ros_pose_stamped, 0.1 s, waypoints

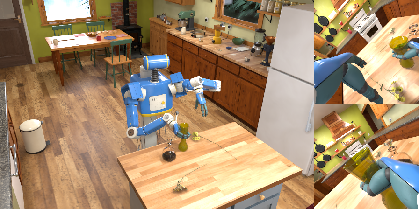R 655 12 132, 69 69 -23, 69 -72 -9, 3, tips 15 34 121, 21 56 122, 5 47 121. L 569 149 255, 0 0 -100, -100 0 0, 96, tips 15 12 123, 21 -106 124, 4 -106 125. Base. Camera 2092 -844 1276, -81 34 -47, 39 92 0
right_pose: {position: {x: 0.6550, y: 0.0124, z: 0.1322}, orientation: {x: -0.737, y: -0.265, z: -0.563, w: 0.264}}
right_gripper: {position: 0.0027}
right_thumb: {thumb_x: 0.0149, thumb_y: 0.0342, thumb_z: 0.1214}
right_index: {index_x: 0.0210, index_y: 0.0564, index_z: 0.1218}
right_middle: {middle_x: 0.0048, middle_y: 0.0474, middle_z: 0.1209}
left_pose: {position: {x: 0.5689, y: 0.1488, z: 0.2552}, orientation: {x: 0.708, y: -0.707, z: -0.001, w: 0.001}}
left_gripper: {position: 0.0960}
left_thumb: {thumb_x: 0.0152, thumb_y: 0.0120, thumb_z: 0.1231}
left_index: {index_x: 0.0212, index_y: -0.1057, index_z: 0.1242}
left_middle: {middle_x: 0.0041, middle_y: -0.1062, middle_z: 0.1253}
base: {forward: 0.0000, left: 0.0000, turn_left: 0.000}

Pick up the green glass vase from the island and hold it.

right_pose: {position: {x: 0.6550, y: 0.0125, z: 0.1363}, orientation: {x: -0.737, y: -0.266, z: -0.563, w: 0.263}}
right_gripper: {position: 0.0000}
right_thumb: {thumb_x: 0.0188, thumb_y: 0.0602, thumb_z: 0.1104}
right_index: {index_x: 0.0198, index_y: 0.0444, index_z: 0.1182}
right_middle: {middle_x: 0.0050, middle_y: 0.0429, middle_z: 0.1189}
left_pose: {position: {x: 0.5685, y: 0.1486, z: 0.2554}, orientation: {x: 0.707, y: -0.707, z: -0.001, w: 0.001}}
base: {forward: -0.0003, left: 0.0005, turn_left: 0.000}
